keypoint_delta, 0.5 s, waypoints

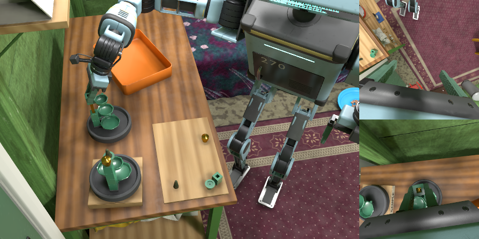R -313 892 837, -43 89 -14, -31 1 95, 25. L 438 755 523, 0 100 0, 85 0 -52, 110. Base. Camera 1880, 0 77 63, 100 0 0

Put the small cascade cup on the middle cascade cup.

R496548497501505528517505480 L499500500 B500500500
